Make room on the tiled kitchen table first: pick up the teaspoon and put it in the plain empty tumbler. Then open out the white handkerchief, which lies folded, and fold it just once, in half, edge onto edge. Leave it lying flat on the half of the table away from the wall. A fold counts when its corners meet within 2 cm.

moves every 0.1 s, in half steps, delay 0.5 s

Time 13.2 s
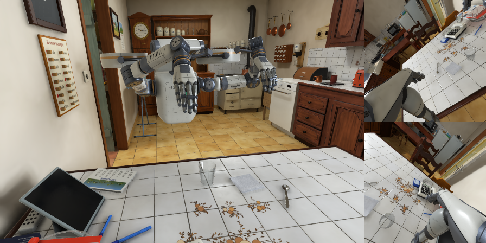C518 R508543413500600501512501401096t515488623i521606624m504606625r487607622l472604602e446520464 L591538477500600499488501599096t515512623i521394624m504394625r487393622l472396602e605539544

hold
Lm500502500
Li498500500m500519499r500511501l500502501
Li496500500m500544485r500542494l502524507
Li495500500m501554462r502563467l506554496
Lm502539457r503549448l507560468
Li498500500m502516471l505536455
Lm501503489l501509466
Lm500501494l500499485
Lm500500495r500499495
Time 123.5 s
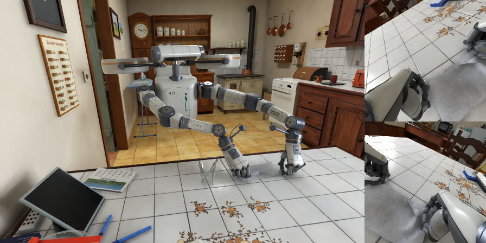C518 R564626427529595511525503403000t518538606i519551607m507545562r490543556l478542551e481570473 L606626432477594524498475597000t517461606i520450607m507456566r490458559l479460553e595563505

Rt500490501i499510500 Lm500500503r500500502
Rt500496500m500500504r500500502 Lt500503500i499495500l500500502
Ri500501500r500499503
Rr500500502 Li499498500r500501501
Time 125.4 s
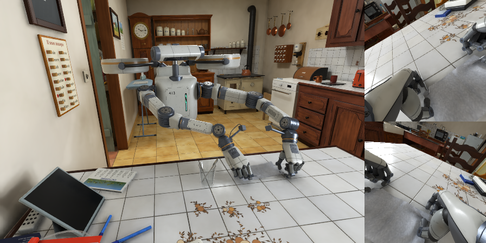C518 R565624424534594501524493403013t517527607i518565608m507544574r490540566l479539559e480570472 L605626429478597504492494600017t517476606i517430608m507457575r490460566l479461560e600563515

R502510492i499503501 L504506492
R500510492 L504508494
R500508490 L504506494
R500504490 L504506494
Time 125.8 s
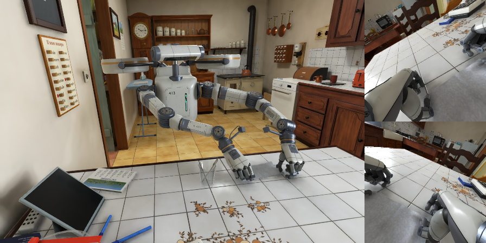C518 R566625421536593497523487404009t517529605i518562606m507544572r490540565l478539558e481571473 L605626427479597494490504599017t517476606i517430608m507457575r490460566l479461560e601564517

Lt499500501
R500500498 L500506498
Lt499500502
Lt499501502
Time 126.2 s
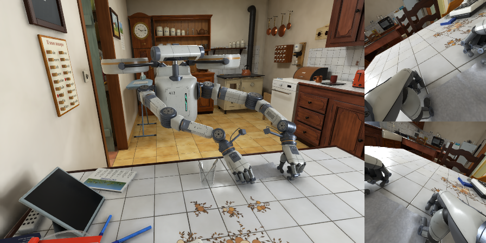C518 R566627419536593496522487403010t517529606i518564608m507543574r490540566l478539560e483572475 L606627425479597493490505599017t517476606i517430608m507457575r490460566l479461560e600565515

R500498498 L502504502
R500480500 L502490500
R498460504 L506474498
R490442518498500500500e456472464 L508456502498498500500
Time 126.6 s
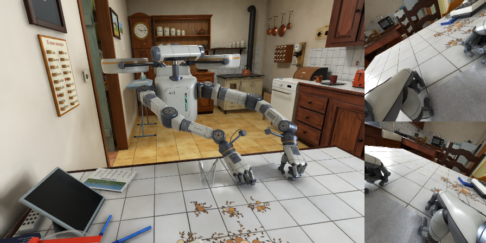C518 R566627418536593496522487403010t517529606i518564608m507543574r490540566l478539560e484572476 L606627424479597493490505599017t517475606i517430608m507457575r490460566l479461560e599565514

R480432534 L512444510496498500500t500500499
R472428544498502502500 L516438516494500500500
R472424548498502502500 L520432520494500500500
R472422552498502502500 L520430522494498500500
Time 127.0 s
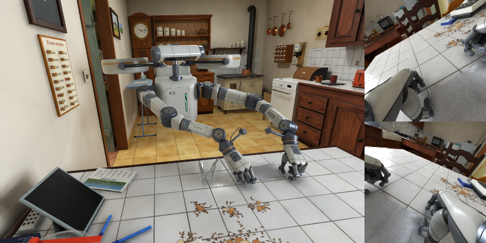C518 R566623418536593496522487403010t517529606i518564608m507543574r490540566l478539560e482570473 L607624423479597493490505599017t517476607i517430608m507457575r490460566l479461560e599564514

R470424552498502502500e464460482 L520428522494498500500
R470424550498502502500e470458486 L522428524494498500500
R470426548e474448488 L520430524494500500500
R482452532500500502500 L512456516e504488518
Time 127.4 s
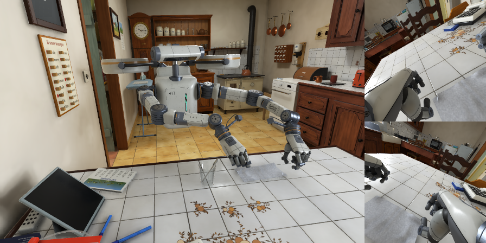C518 R561608426535593493522485404010t517529606i518564608m507543574r490540566l478539560e470563466 L610611427479597489489508599017t517476607i517430608m507457575r490460566l479461560e602560520

R494484512500500502500 L504486506500500502500e502490504
hold
R500502500
hold
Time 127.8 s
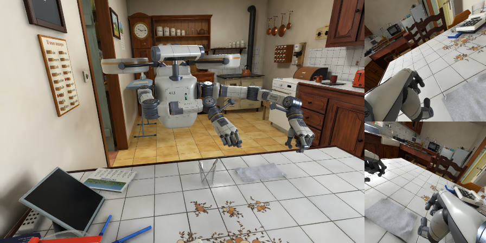C518 R554591437535593491520483404010t517529606i518565608m507543574r490540566l478539560e463554462 L615595432480597484488513598017t517476606i517430608m507457575r490460566l479461560e605555527

L496512496500492498500
L490526494502482496500
L484540494504474494500
L478548492502468492500
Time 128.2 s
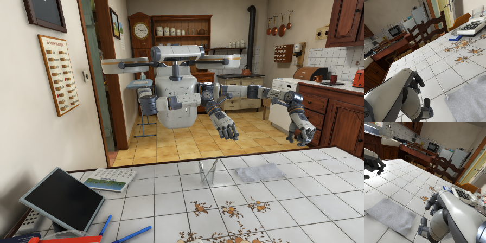C518 R553589439534594491520483404010t517529606i518565608m507543574r490540566l478539560e463552462 L615593432479596484488513598017t517476606i517430608m507457575r490460566l479461560e605554527

L476552492502466492500
L476550492502466492500
L476552490502464492500
L478550490502464492500
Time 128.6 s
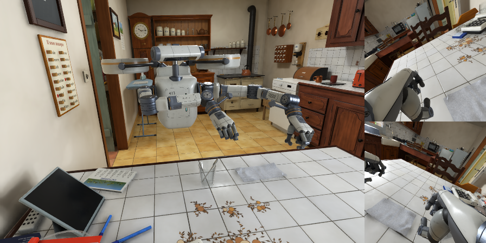C518 R553589439534594491520483404010t517529606i518565608m507543574r490540566l478539560e463552462 L614598431483597484477512596017t517476606i517430608m507457575r490460566l479461560e605554529

L482550490502468492500
L484550490502472492500
L490546492502480496500
L500538496
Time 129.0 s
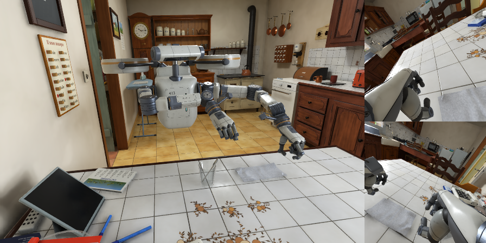C518 R553589439534594491520483404010t517529606i518565608m507543574r490540566l478539560e463552462 L609610429494598483453512588017t517476606i517430608m507457575r490460566l479461560e604556527

L504528498
L502520498
L502510498
hold
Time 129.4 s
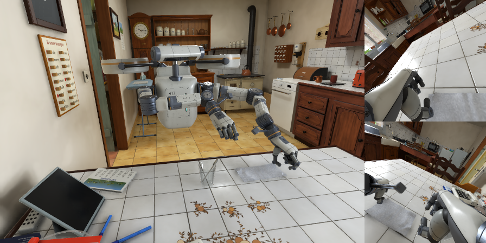C518 R553589439534594491520483404010t517529606i518565608m507543574r490540566l478539560e463552462 L606621427502599484437514577017t517476606i517430608m507457575r490460566l479461560e602561520

hold
hold
L502502496
L504502494
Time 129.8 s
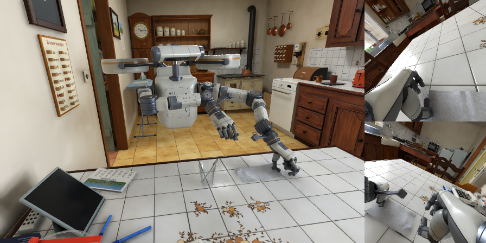C518 R553589439534594491520483404010t517529606i518565608m507543574r490540566l478539560e463552462 L606625427502599484436513576017t517476606i517430608m507457575r490460566l479461560e602563519

L504502492
L504502490
L504502490
L506502492
L508502492
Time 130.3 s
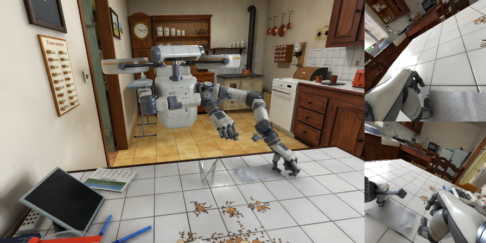C518 R553589439534594491520483404010t517529606i518565608m507543574r490540566l478539560e463552462 L607626426502599484436513576017t517476606i517430608m507457575r490460566l479461560e601563518

L506502494
L504504494
L504506494t501500500
L506506494
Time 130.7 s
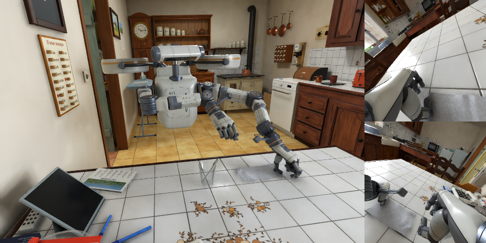C518 R553589439534594491520483404010t517529606i518565608m507543574r490540566l478539560e463552462 L608626424502599484436513576017t517476606i517430608m507457575r490460566l479461560e601563516

L508506496
L508506496500500498500
L506506496t500500501
L504506496
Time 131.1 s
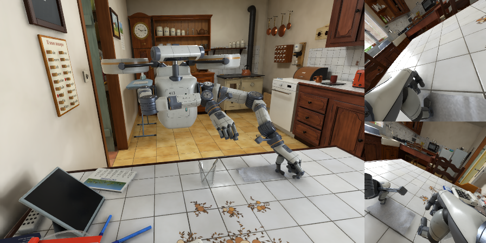C518 R553589439534594491520483404010t517529606i518565608m507543574r490540566l478539560e463552462 L609626423502599484436513576017t517475606i517430608m507457575r490460566l479461560e600564515

hold
Lt499501502
hold
L502504502
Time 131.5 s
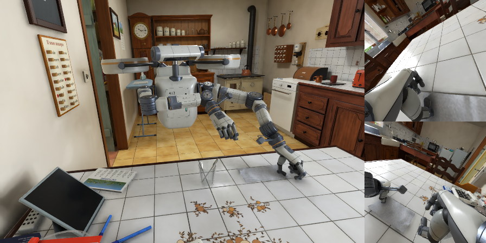C518 R553589439534594491520483404010t517529606i518565608m507543574r490540566l478539560e463552462 L610626422502599484436514576017t518475606i517430608m507457575r490460566l479461560e600564514

L502492502
L502476504500500500500t500501501
L508452512498504502500
L516436526498510502500t500500499
L524428540498516504500
L528424548496520506500
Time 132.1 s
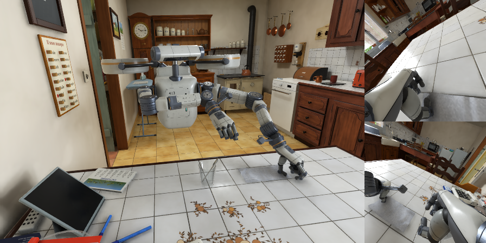C518 R553589439534594491520483404010t517529606i518565608m507543574r490540566l478539560e463552462 L610626422502599484437514576017t517475607i517430608m507457575r490460566l479461560e600564514

L530424550496522506500
L532426550498522506500
L532424550498522506500
L528430548498520506500
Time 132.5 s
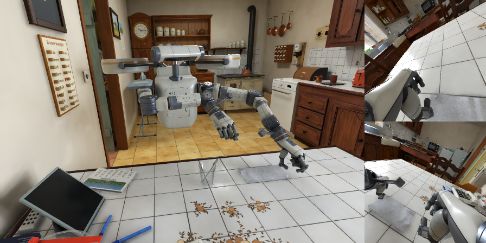C518 R553589439534594491520483404010t517529606i518565608m507543574r490540566l478539560e463552462 L613615426500599483440514579017t517476607i517430608m507457575r490460566l479461560e603558523

L518454530498514504500
hold
hold
hold
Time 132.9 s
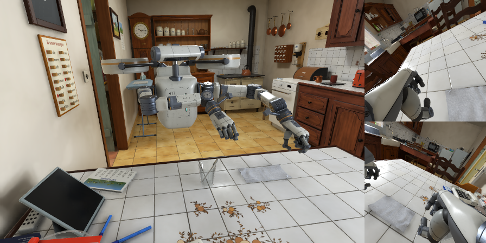C518 R553589439534594491520483404010t517529606i518565608m507543574r490540566l478539560e463552462 L619598436493598481453514587017t517476607i517430608m507457575r490460566l479461560e606553536

hold
hold
L500502500
hold
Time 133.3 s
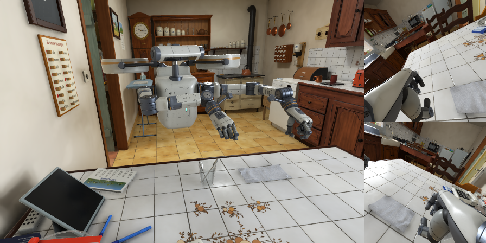C518 R553589439534594491520483404010t517529606i518565608m507543574r490540566l478539560e463552462 L622590442490597480461514591017t517476607i517430608m507457575r490460566l479461560e606551540

L500502500
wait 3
R510520494502500500500 L492514490502496500500
R520542488506498500500 L482532478504490498500
R528562484508496498500 L474548466504486498500
R532572482508496498500 L468556460504484498500
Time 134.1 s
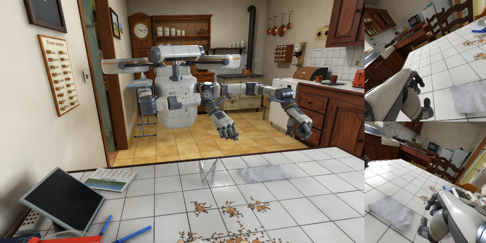C518 R553589439534594491520483404010t517529606i518565608m507543574r490540566l478539560e463552462 L622591442490598480460514591017t517476607i517430608m507457575r490460566l479461560e606551540

R534578480510498498500 L466562456506482496500e496510448
R536580478510498498500 L466560456506482496500
R536580478510496498500 L466558456504482496500
R532574482508496500500e544528528 L468560460504482496500
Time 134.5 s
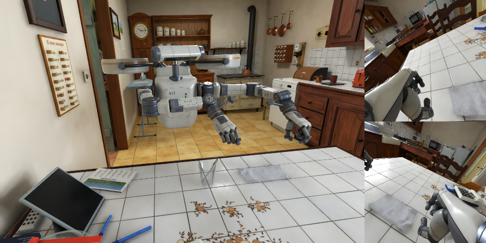C518 R557597437534594495522487403010t517529606i518565608m507543574r490540566l478539560e466557463 L619597437491598482455512588017t517476607i517430608m507457575r490460566l479461560e606553535

R522566486e536522526 L474558462504484496500
R512550492502500498500 L482552470504488498500
R504536498 L490542484
R500528500500500500500 L498532492500498500500
